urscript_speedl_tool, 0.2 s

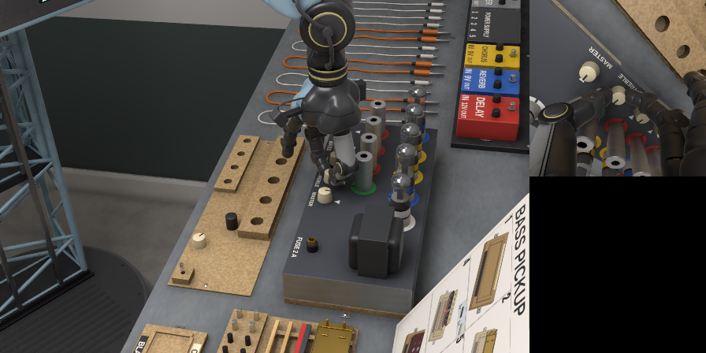R 57 793 1083, 0 100 0, -44 0 90, 13, tips 0 -18 175, 30 95 176, 0 18 177, -30 95 176. Camera 867, -4 59 80, 100 7 0

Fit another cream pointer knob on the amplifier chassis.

speedl(in_tool([-0.001, -0.004, -0.036, 0.00, 0.00, 0.00]), a=5)
rq_move(255)
set_thumb([0.000, 0.000, 0.000])
set_index([0.000, 0.000, 0.000])
set_middle([0.000, 0.000, 0.000])
set_ring([0.000, 0.000, 0.000])
